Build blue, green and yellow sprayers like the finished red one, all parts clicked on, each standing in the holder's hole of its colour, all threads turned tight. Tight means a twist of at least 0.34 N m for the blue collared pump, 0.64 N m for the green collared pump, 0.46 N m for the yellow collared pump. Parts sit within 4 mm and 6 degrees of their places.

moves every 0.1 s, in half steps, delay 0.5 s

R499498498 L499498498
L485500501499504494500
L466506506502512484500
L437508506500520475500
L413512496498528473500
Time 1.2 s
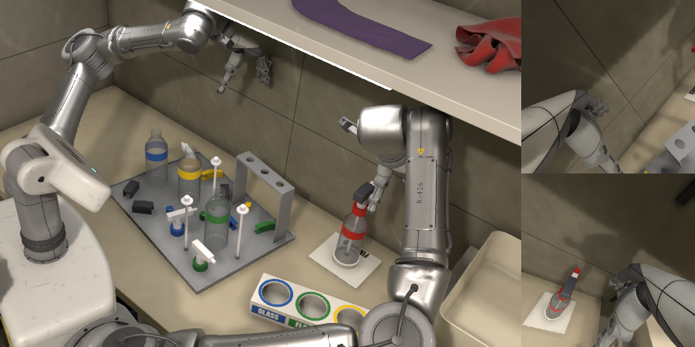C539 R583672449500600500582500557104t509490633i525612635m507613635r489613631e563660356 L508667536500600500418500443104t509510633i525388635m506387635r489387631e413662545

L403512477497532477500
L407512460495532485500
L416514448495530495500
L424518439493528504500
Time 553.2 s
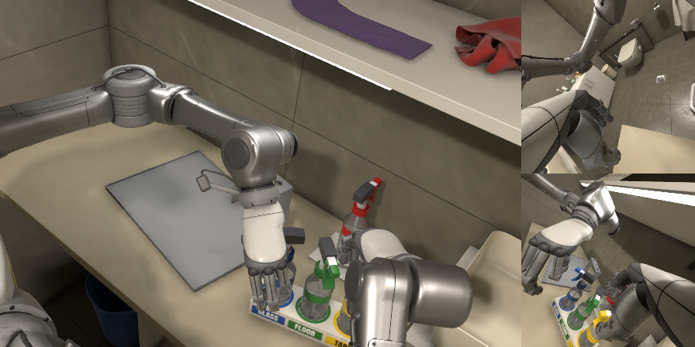C539 R556668392495596529487471595049t513518634i525583635m507583635r489544571e534671285 L521681395523597503488500599049t513482634i526417635m507417636r489457571e451645478

hold
hold
hold
hold
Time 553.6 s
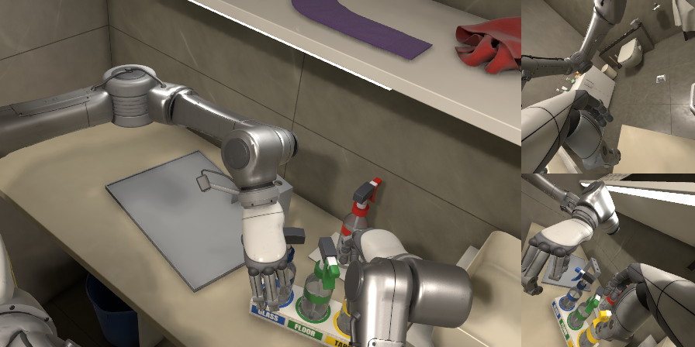C539 R556668392495596529487471595049t513518634i525583635m507583635r489544571e534671285 L521681395523597503488500599049t513482634i526417635m507417636r489457571e451645478

done
